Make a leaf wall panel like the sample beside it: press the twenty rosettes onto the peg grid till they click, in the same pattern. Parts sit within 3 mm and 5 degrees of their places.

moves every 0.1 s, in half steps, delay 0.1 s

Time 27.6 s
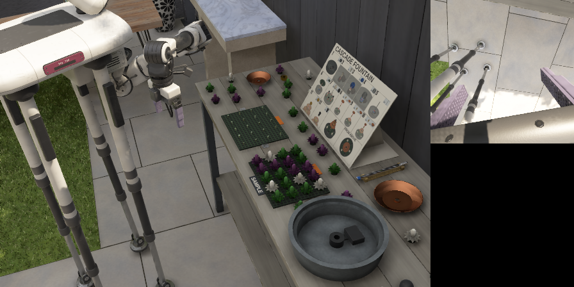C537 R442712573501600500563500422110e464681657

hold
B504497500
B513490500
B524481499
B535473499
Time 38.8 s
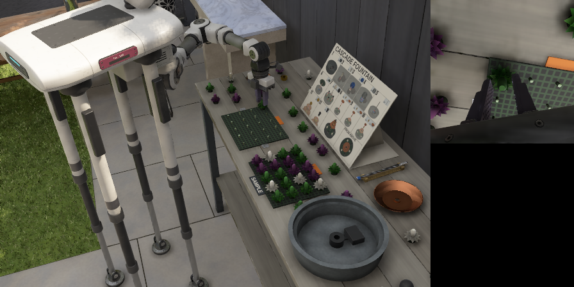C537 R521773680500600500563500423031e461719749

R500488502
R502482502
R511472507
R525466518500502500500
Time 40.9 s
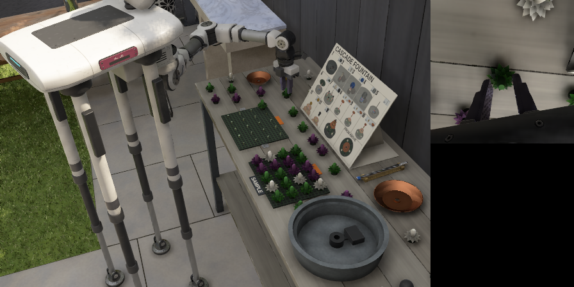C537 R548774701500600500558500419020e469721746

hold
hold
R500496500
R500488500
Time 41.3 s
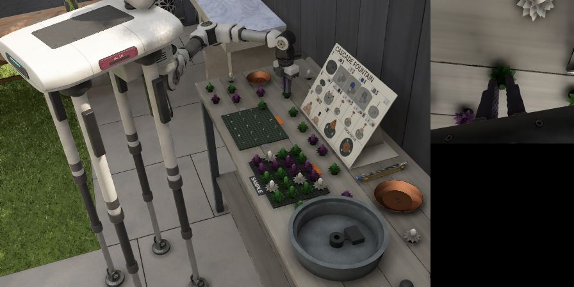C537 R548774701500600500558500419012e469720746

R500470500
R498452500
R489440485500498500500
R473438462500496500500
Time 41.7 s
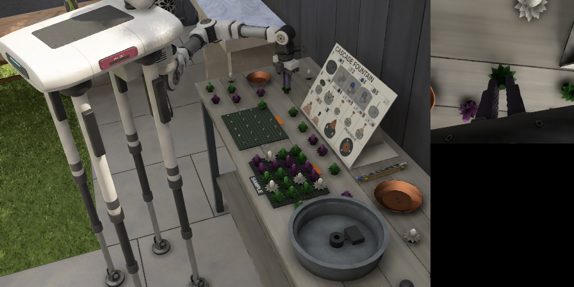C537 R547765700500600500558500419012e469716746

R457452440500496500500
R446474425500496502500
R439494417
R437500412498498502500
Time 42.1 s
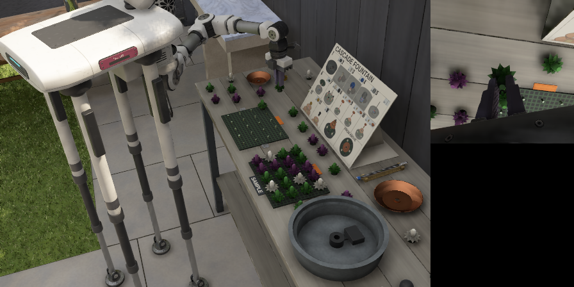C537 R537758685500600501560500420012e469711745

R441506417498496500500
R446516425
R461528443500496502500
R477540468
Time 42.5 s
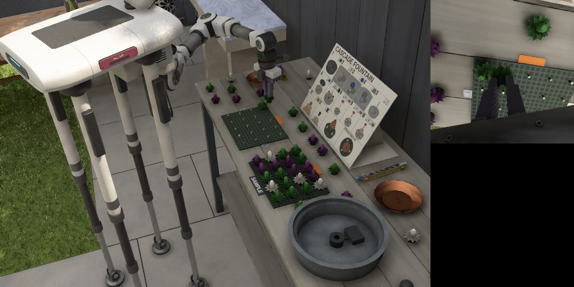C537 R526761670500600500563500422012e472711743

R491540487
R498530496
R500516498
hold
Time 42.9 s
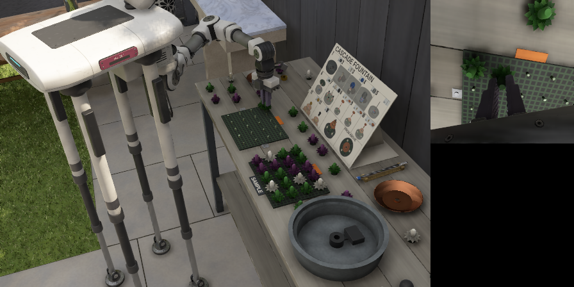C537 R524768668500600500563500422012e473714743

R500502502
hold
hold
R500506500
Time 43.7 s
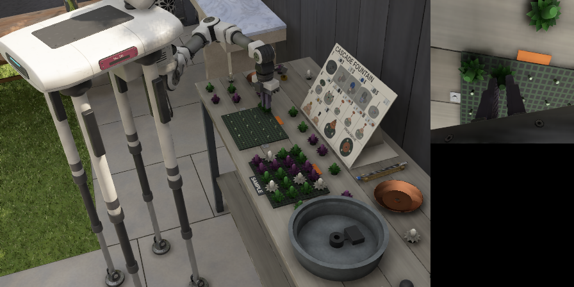C537 R524772669500600500563500422012e473716743

R500526500
R500520500
hold
hold
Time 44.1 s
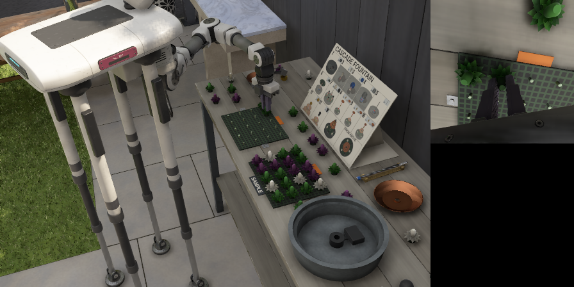C537 R524773668500600500563500422013e473716743

hold
R500510502500500500518
R502504502e500506500
R502502502e500510502
R500500500e502504498
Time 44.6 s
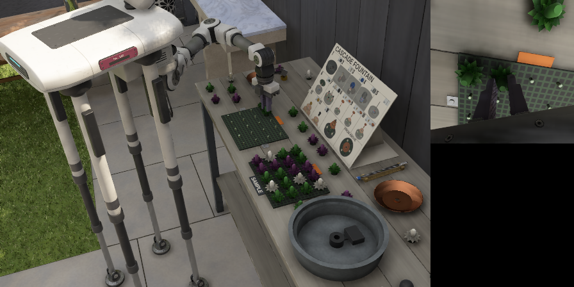C537 R525773669500600500563500422031e473717744

R500498500
R500494500
R500486500
R500478500
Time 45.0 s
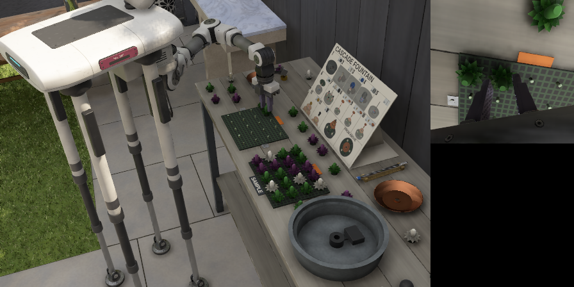C537 R524772669500600500563500422031e473717744

R500458500500494500500
R500438504500488500500
R499422516500486500500
R504420530500486500500
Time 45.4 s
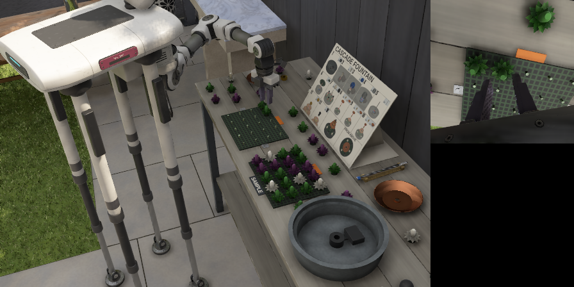C537 R524760670501600500568500427031e471710744

R534446549500486502500
R567480562500486502500
R589500564500486500500
R595502560500486498500
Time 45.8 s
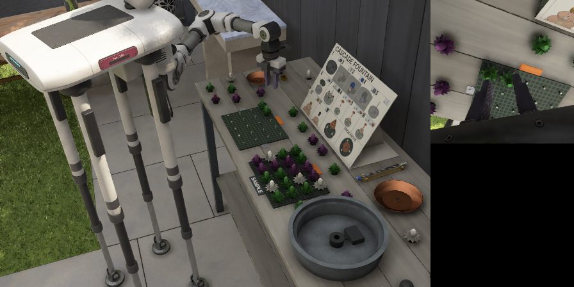C537 R536753681500600500575500434031e471708743

R598502556502486500500
R600504552502486500500
R602504551502486498500
R602506549500486498500
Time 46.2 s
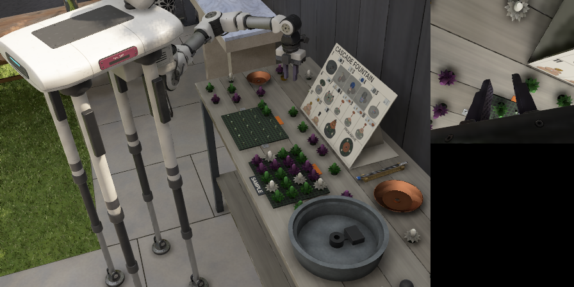C537 R557753693499600500582500442031e479708738

R602514549500486498500
R595528542502486498500
R566556528
R533578513
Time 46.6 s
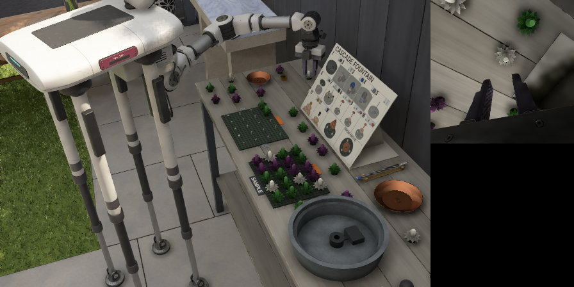C537 R575759701499600500587501450031e490711730

R512578505500500498500
R502564500
R500544500
R500528500
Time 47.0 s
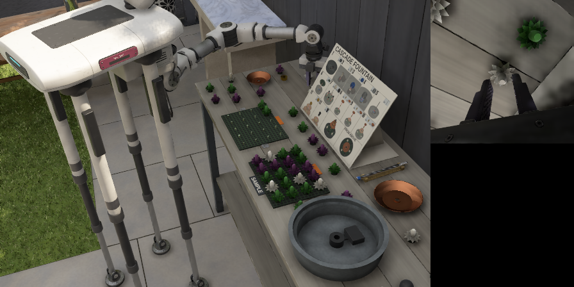C537 R576772702500600500586500450031e490718730

R500512500
hold
R500500500
hold
R500500500500500500470
hold
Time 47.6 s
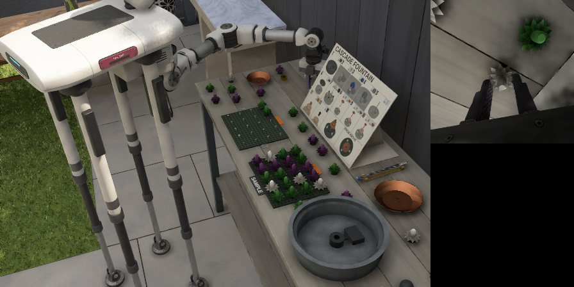C537 R576774702500600500587500450031e490718731

hold
hold
hold
hold
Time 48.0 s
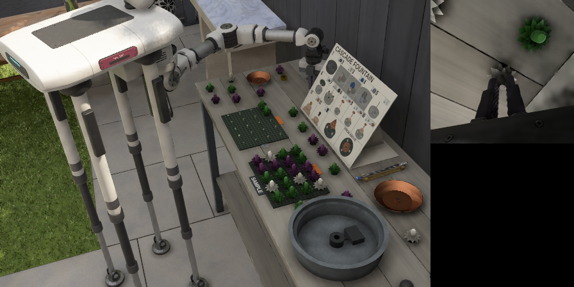C537 R576774702500600500586500450012e490718731

hold
R500492500
R500478500
R498458500500504500500
R492442501500506500500
R466436499500508500500
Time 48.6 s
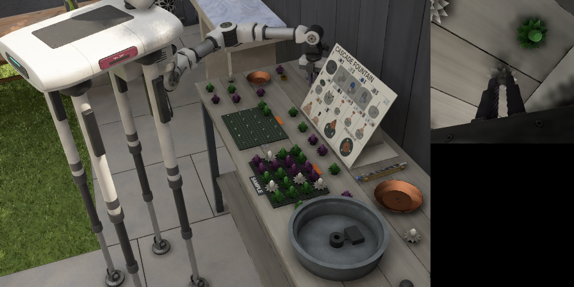C537 R576768702500600500586500448012e489714731

R438442493500510500500
R418466477500512500500
R409488456500512502500e449500540
R415500437500510502500
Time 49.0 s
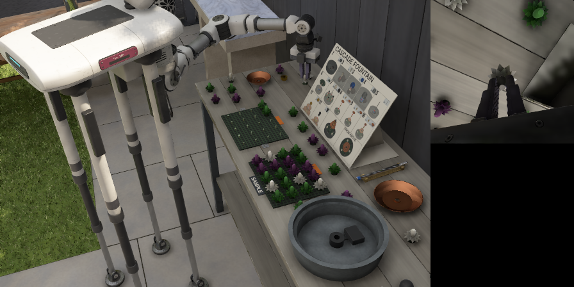C537 R563758699501600500582499442012e479710738

R424500421500510502500
R437502411498510502500
R446500403498512502500
R454500398500512502500
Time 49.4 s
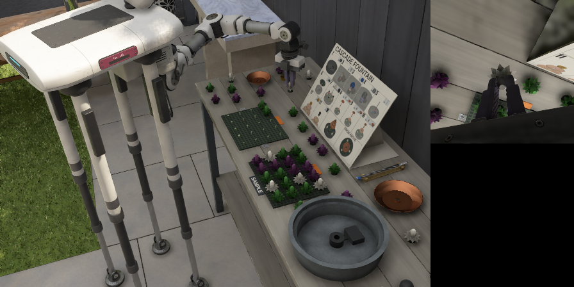C537 R548758682501600500577500436012e478710739

R460500396500510502500
R469502395500510500500
R473502395498510500500
R475502394498512500500
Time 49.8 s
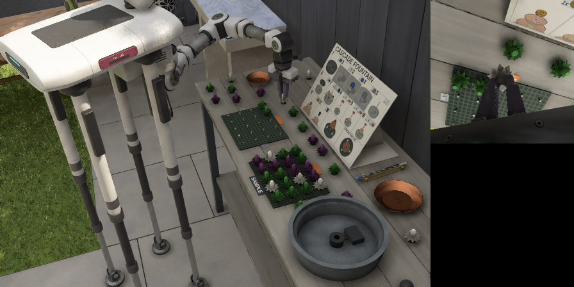C537 R540758660500600501572500430012e487708732

R479504394500512502500
R482512402500510502500
R487522415500510500500
R491534441498508500500
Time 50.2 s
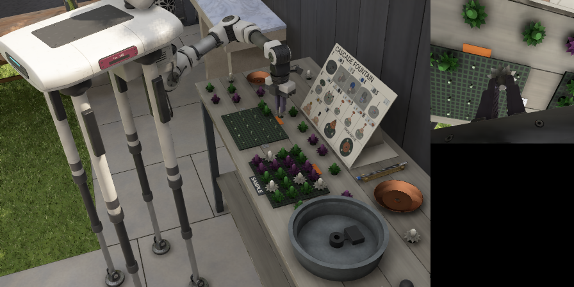C537 R536760639500600501566501425012e498708719

R495542467498506500500
R499536488
R500524498
R500510500
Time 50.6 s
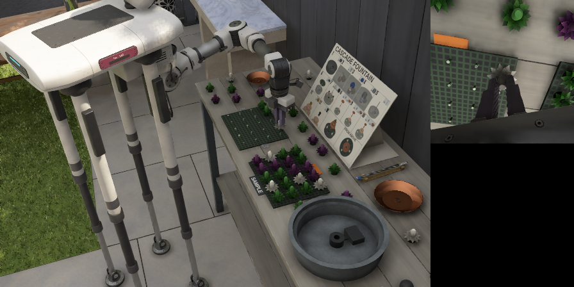C537 R535768632500600500563500423012e501711717

hold
hold
R500504500
R500510498
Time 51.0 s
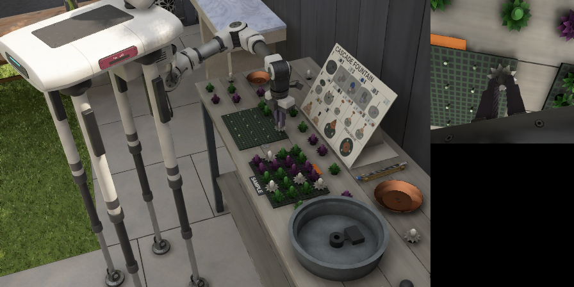C537 R535769632500600500563500423012e501712717

R500518498
R500524500
R500526500
R500524500
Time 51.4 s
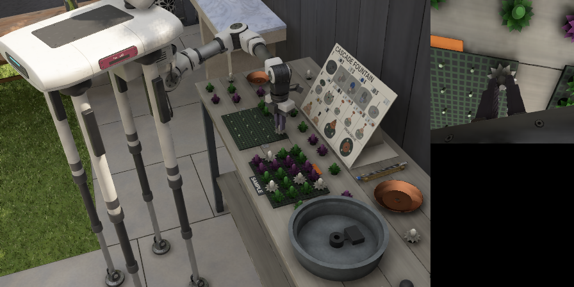C537 R535773632500600500563500423013e501714717

R500520500
hold
hold
hold
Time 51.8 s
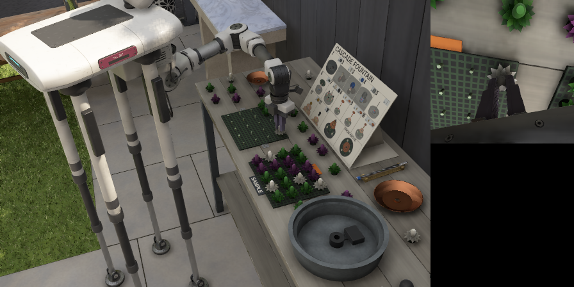C537 R535773632500600500563500423012e501714717

R500510500500500500518
R500504500
R502502500
R502500500
R500498502
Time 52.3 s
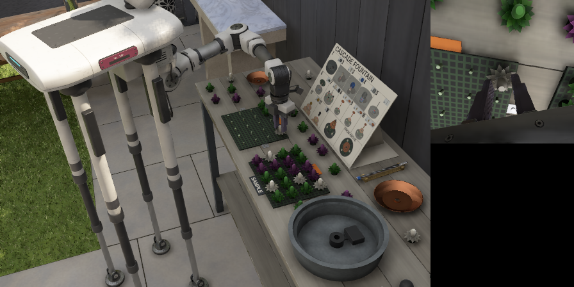C537 R535773632500600500563500423031e501714717

R500494502
R500488500
R500480502
R503470518500502500500
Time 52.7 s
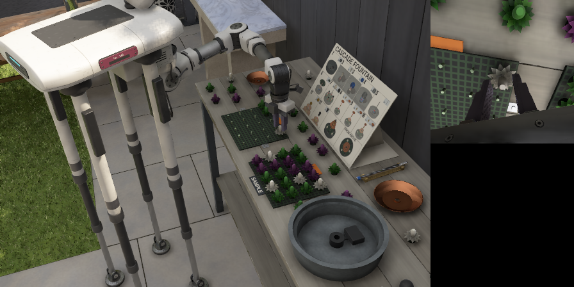C537 R535771632500600500563500423031e501712717

R505466541
R506476571500504500500
R508488595500504500500e446508566
R509496607500504500500
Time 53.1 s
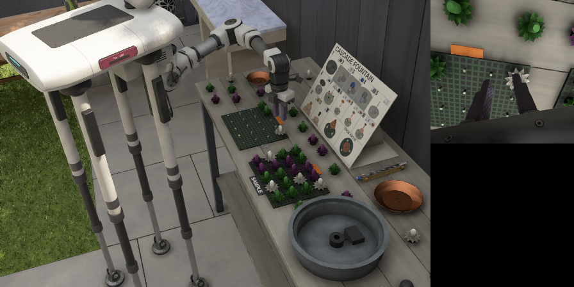C537 R536766646500600500561500421031e493711726

R511500609500504500500
R511500611500506500500
R511500611
R511500609502504500500
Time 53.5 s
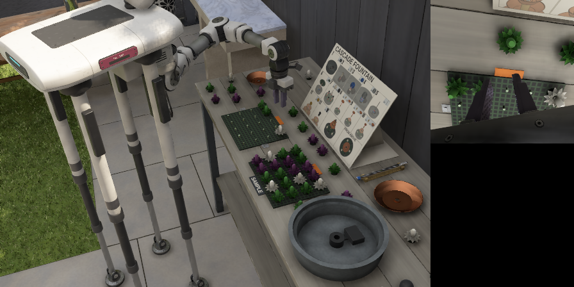C537 R538766670500600499559499419031e479713739

R511500609502504500500
R509500609500506500500
R511500611
R511502611502504500500
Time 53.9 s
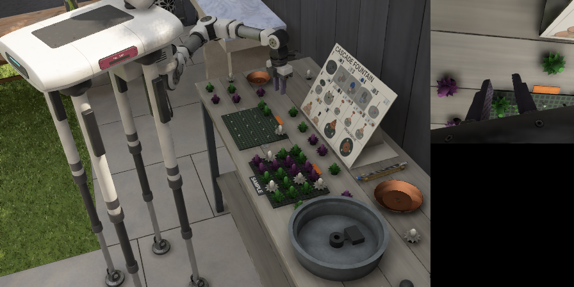C537 R540765693500600499556499417031e467715747

R511502609502504500500
R511500609502504498500
R511500611500504498500
R509500611500504500500
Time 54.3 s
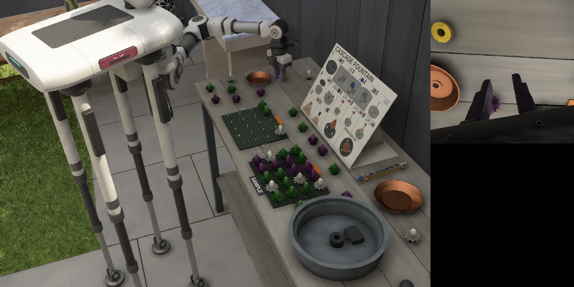C537 R543766716500600500553500415031e458716750

R511500609502504500500
R511500609502506500500
R511500609
R510506603500504500500
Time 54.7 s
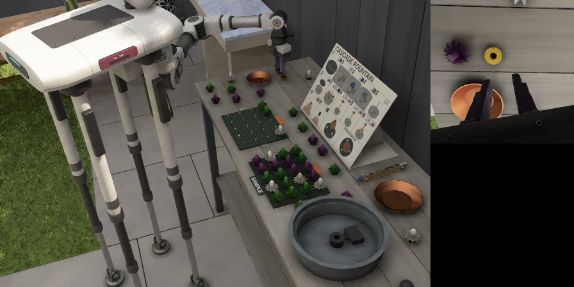C537 R545766740500600500550500414031e455716752

R508514593502504498500
R507528565502504498500
R503538536
R503536514500502500500
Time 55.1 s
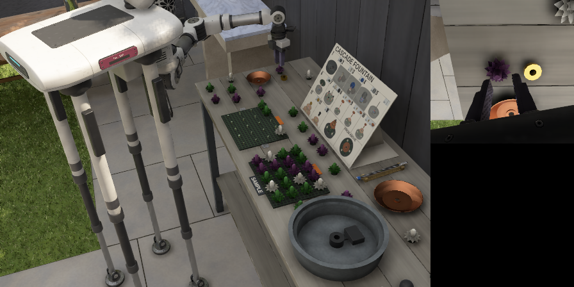C537 R546771754500600500548500412031e455719752

R502524504
R500512500
hold
hold
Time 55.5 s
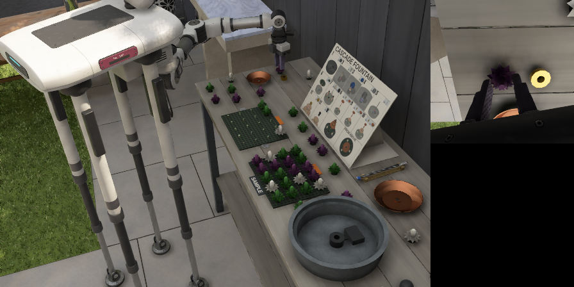C537 R546774755500600500547500412031e455720752

hold
R502500500500500500470
hold
hold
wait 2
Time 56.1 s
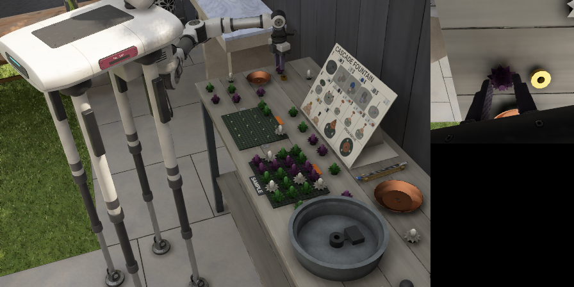C537 R546774755500600500547500412027e455720752

hold
hold
hold
R500494500
R500484500
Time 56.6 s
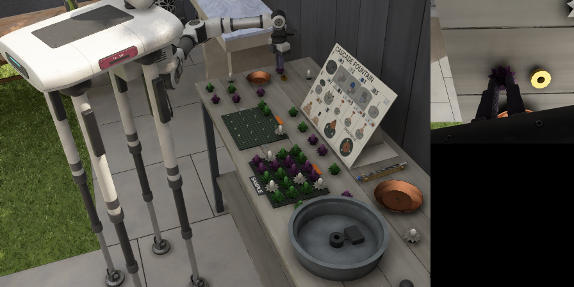C537 R546774755500600500547500412012e455720752

R498466498500498500500
R497446494500496500500
R490436475500496500500
R479440444500496500500
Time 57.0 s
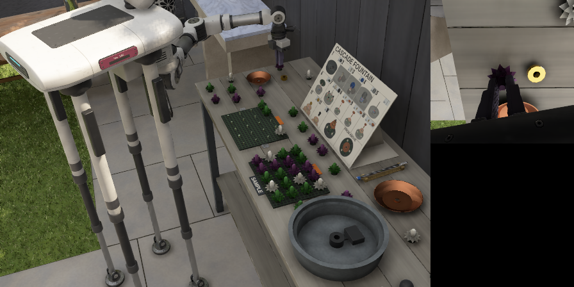C537 R546765754500600500549500413012e454715752

R469458415500494502500e480482504
R462480401500494502500e477496506
R461496392
R459500392498496500500
